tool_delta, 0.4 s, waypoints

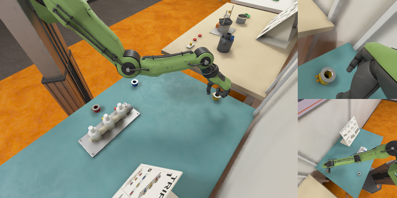R 296 574 490, 0 100 0, 94 0 -33, 32, tips 15 14 124, 15 80 125, 6 44 74, -10 40 66. Base. Camera 641, -3 77 63, 100 4 0

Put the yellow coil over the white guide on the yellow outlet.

R498498499499500500499t500500500i500500500m500500500r500500500 B526500517
